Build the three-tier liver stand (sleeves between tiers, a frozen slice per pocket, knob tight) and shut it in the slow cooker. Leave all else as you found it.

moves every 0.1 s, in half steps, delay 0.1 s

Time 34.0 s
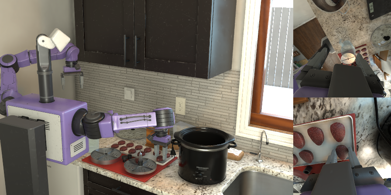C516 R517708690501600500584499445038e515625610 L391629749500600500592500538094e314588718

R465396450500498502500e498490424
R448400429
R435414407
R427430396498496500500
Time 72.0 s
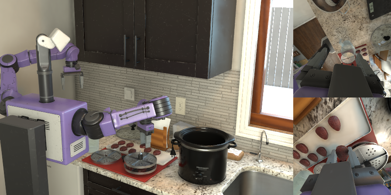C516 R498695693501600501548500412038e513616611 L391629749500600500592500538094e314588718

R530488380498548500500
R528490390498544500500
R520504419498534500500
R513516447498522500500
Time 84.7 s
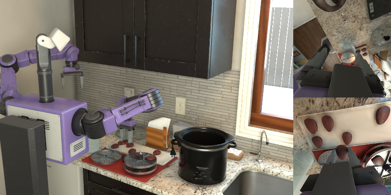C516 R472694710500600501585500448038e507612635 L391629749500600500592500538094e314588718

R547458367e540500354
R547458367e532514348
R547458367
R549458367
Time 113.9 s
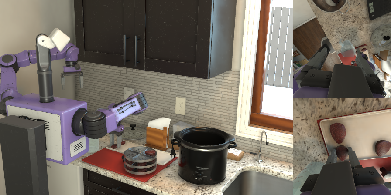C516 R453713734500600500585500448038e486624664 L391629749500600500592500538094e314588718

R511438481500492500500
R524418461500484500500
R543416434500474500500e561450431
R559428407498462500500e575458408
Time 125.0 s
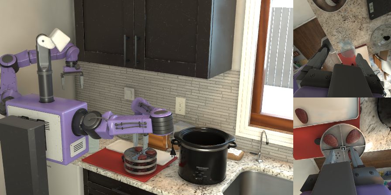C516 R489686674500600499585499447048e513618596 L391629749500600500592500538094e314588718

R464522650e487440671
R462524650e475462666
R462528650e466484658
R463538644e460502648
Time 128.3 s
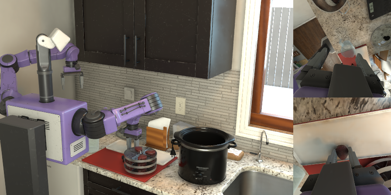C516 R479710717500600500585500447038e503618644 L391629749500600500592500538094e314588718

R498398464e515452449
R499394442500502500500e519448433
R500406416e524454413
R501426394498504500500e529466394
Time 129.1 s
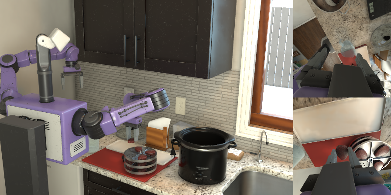C516 R479686693500600501583500445038e511609615 L391629749500600500592500538094e314588718

R497500368e513548369
R498502378498504500500e505562374
R495504404496504502500
R496504432
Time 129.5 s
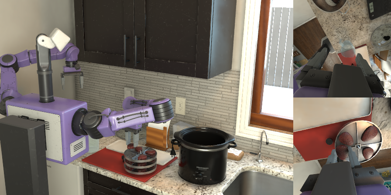C516 R479686672500600501582500443038e513618595 L391629749500600500592500538094e314588718

R498502462
R499502482498500500500
hold
hold
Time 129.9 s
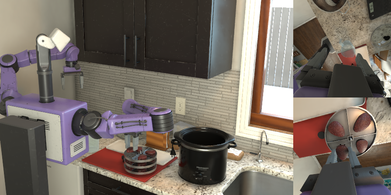C516 R479686666500600500581500442038e513621590 L391629749500600500592500538094e314588718

hold
R500510498
R500522498502500500500
R500532498
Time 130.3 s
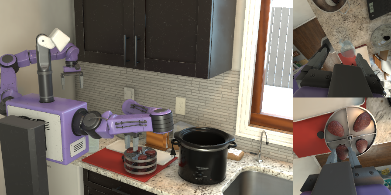C516 R479688665500600500581500442038e513622590 L391629749500600500592500538094e314588718

R500534498502500500510
R500526498500500500506
hold
hold
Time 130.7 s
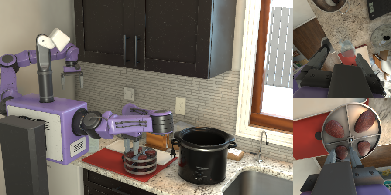C516 R479692665500600500581500442044e513623590 L391629749500600500592500538094e314588718

hold
hold
R500484502
R498472504502496500504
R495464512502484500500
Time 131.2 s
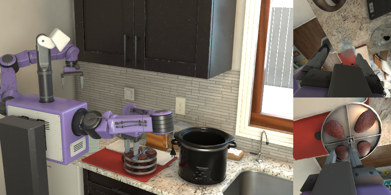C516 R479691666500600500582500442048e513622590 L391629749500600500592500538094e314588718

R489470519500470500500
R487482527500458498500
R486492533500452498494
R486500535500450500500
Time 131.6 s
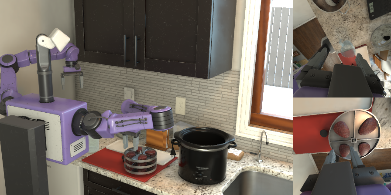C516 R477687669500600501591500459042e513618594 L391629749500600500592500538094e314588718

R484504535500448500500e502480548
R484504535500448500500e502486548
R484504533500448500500
R484504533500448500500
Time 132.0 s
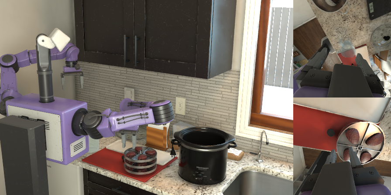C516 R475688674501600500599500486042e513615602 L391629749500600500592500538094e314587718

R484504533500448500500
R484504535500448500500
R484504535500448500500
R484504535500448500500
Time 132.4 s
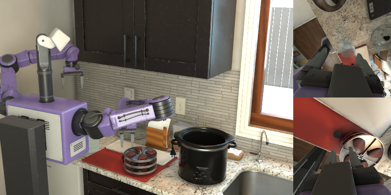C516 R472688680500600500599500515042e513612610 L391629749500600500592500538094e314588718

R484504533500448500500
R484504533500448500500e498504538
R484510533502450500500
R487542527502460500500
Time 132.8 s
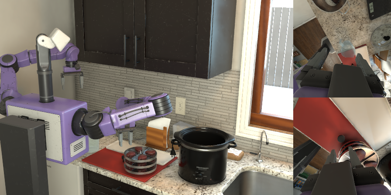C516 R469689685501600500591500542042e512612616 L391629749500600500592500538094e314588718

R491572520502472500500
R495582510500484500500
R498570504
R500544500
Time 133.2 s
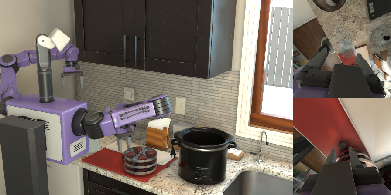C516 R468700688501600500585500553042e512616622 L391629749500600500592500538094e314588718

hold
hold
hold
hold
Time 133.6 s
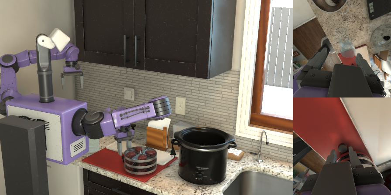C516 R468703688501600500585499553042e512617623 L391629749500600500592500538094e314588718

hold
R500506500
R500514500
R500528500e502518506
R500538502
R500538500
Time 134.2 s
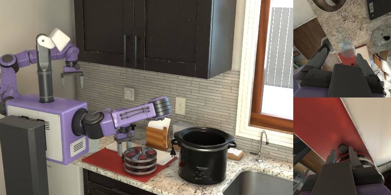C516 R468705688501600500585499553042e512619624 L391629749500600500592500538094e314588718

R500530502
R500520500
hold
R498504498500500502500
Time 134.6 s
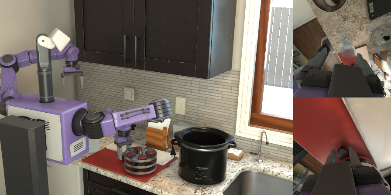C516 R468710688501600500585499553042e512621625 L391629749500600500592500538094e314588718

R498500498500500502484
R500500500
hold
hold
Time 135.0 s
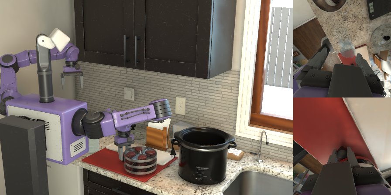C516 R468710688500600500585500553032e512621625 L391629749500600500592500538094e314588718

R500500500500500500492
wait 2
R500484500
R500464500
R500428500
R500398498500498500500e498462470
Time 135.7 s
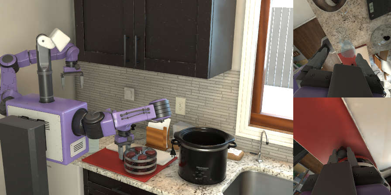C516 R468708688500600500585500553032e512619623 L391629749500600500592500538094e314588718

R504376494500484500500e498458460
R509370487500466500500e500466452
R519398479498438498500e503484450
R527434473498414498500
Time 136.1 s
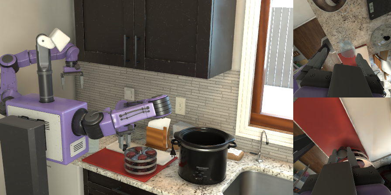C516 R469689687500600501579500562032e512613616 L391629749500600500592500538094e314588718

R532466468498396498500
R536482466500390500500
R538490466500388500500
R536492464500388500500
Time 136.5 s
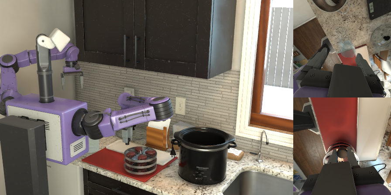C516 R474683682500600500535500594032e514617607 L391629749500600500592500538094e314588718

R536492464500386500500
R536492464500386498500e501532448
R536492464498386498500e501532448
R536492464498386498500e499534450
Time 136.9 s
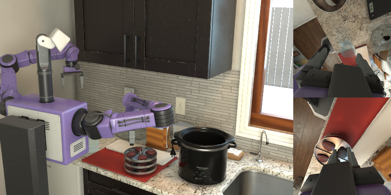C516 R479681677500600501482499598032e514620601 L391629749500600500592500538094e314588718

R536492464498388500500e496526452
R536492464500388500500e493526448
R534492466500390500500
R532496468500396500500
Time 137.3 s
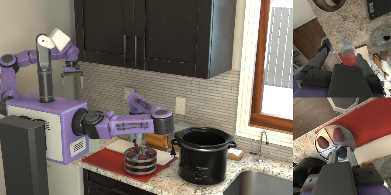C516 R486680671500600500423500564032e513626591 L391629749500600500592500538094e314587718

R525506477500420498500
R517518483500446500500
R510518491500472500500
hold
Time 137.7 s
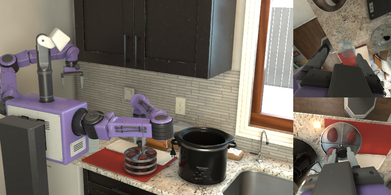C516 R490681667500600500404500527032e512628586 L391629749500600500592500538094e314587718

hold
hold
hold
R498508502
R500514504
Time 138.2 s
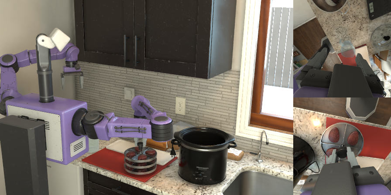C516 R490682667500600500403500524032e512628586 L391629749500600500592500538094e314587718

R500520504
R500522502500498498500
R500522500
R500520500
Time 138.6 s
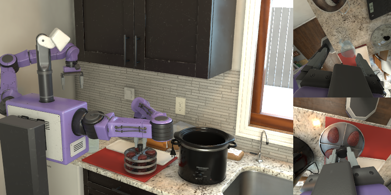C516 R490685667500600500403500523032e512629587 L391629749500600500592500538094e314587718

R500516500
hold
hold
hold
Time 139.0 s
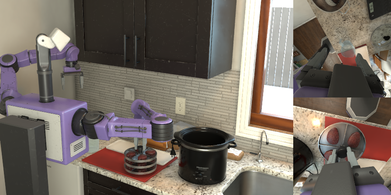C516 R490687667500600500403500523032e512629587 L391629749500600500592500538094e314587718

hold
R500502502500546500500
R500502502500590500500
R500502502500628500500
R500502502500644500500
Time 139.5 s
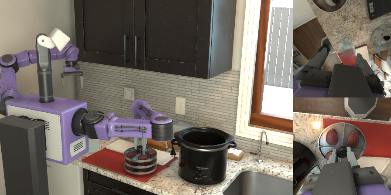C516 R490687667500600500412500547032e512629587 L391629749500600500592500538094e314587718

R500502502500650500500
R500502500500650500500
R500502500500650500500
R500502500500650500500
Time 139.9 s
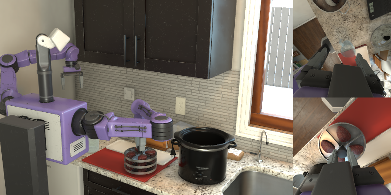C516 R490687667500600500472500596032e512628587 L391629749500600500592500538094e314587718

R500502500500652500500
R500502500500652500500
R500502500500652500500
R500502500500650500500
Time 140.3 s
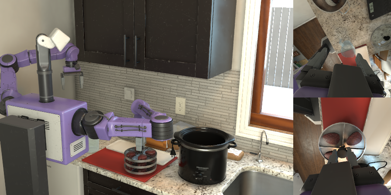C516 R490687667500600500551500586032e512628587 L391629749500600500592500538094e314587718

R500502500500650498500e502502500
R500502500500650498500
R500502500500652498500
R500502500502652498500
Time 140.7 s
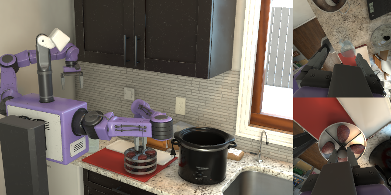C516 R490687667500600500598500522032e512628587 L391629749500600500592500538094e314588718

R500502500502652498500
R500502500500650498500
R500502500500650498500
R500502500500650498500
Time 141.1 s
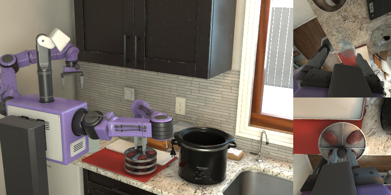C516 R490687667500600500583500444032e512627587 L391629749500600500592500538094e314588718

R500502500500652498500
R500502500500652498500e502502502
R500502500500650500500
R500502500500642500500
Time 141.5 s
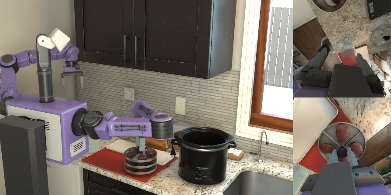C516 R490687667500600500515500401032e512627587 L391629749500600500592500538094e314588718

R500502500500606500500
hold
hold
hold
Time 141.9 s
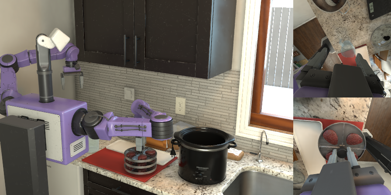C516 R490687667500600500462500407032e512627587 L391629749500600500592500538094e314588718

hold
R500502500500502500500
hold
hold
R500502500500500500510
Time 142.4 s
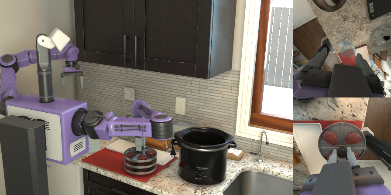C516 R490687667500600500460500408032e512627587 L391629749500600500592500538094e314588718

R500502500500490500500
R500502500500452500500
R500500500500410500500
R500500500500374500500
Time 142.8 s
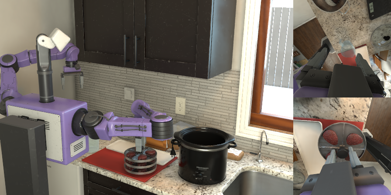C516 R490688667500600500479500402042e512627587 L391629749500600500592500538094e314588718

R500498500500358500500
R500498500498350500500
R500498500498348500500
R500500500498348500500
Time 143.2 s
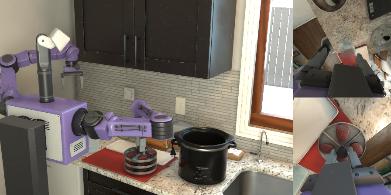C516 R490687667500600500554500416042e512627587 L391629749500600500592500538094e314588718

R500500500500348500500
R500500500500348500500
R500500500500348500500
R500500500500348500500
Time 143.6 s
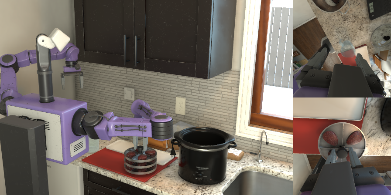C516 R490687667501600500599500484042e512627587 L391629749500600500592500538094e314588718

R500500500498348500500
R500500500498348500500
R500500500498348500500e502506502
R500500500500348500500
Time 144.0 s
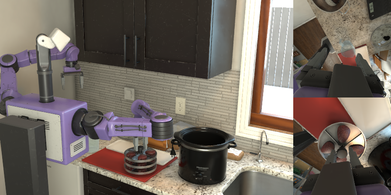C516 R490687667500600500579500562042e512628587 L391629749500600500592500538094e314588718

R500500500500348500500
R500498500500346500500
R500498500500346500500
R500500500500348500500
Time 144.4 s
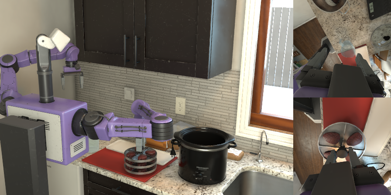C516 R490687667500600500507500600042e512628587 L391629749500600500592500538094e314588718

R500500500500348500500
R500500500500348500500
R500500500498348500500
R500500500498348500500
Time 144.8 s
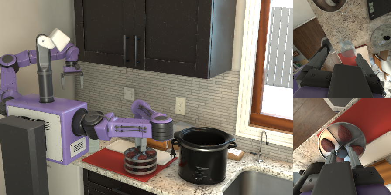C516 R490687667500600500431500572042e512628587 L391629749500600500592500538094e314588718

R500500500500348500500
R500498500500348500500
R500498500500350500500
R500500498500370500500
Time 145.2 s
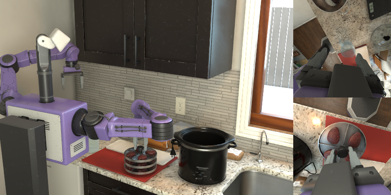C516 R490687668501600500400501498042e512628587 L391629749500600500592500538094e314588718

R500500500500400500500
R500500500500458500500
R500500500500514500484
R500500500500574500500
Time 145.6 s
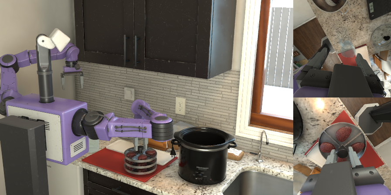C516 R490687667501600500408501461042e512629587 L391629749500600500592500538094e314588718

R500502500500614500500
R500502500500638500500e502504502
R502502500500648500500
R500502500500652500490
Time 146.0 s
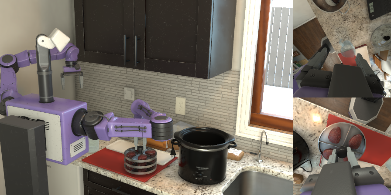C516 R490687667501600500404501528032e513629587 L391629749500600500592500538094e314588718

R500502500502652500500
R500502500502652500500
R500502500502652500500
R500502500502652500500
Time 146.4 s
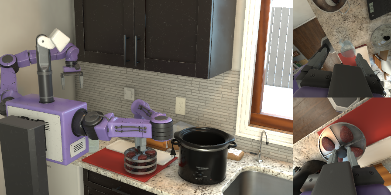C516 R490687667500600499456501590032e512628587 L391629749500600500592500538094e314588718

R500502500502652500500
R500502500502654500500
R500502500502654498500
R500502500502654498500
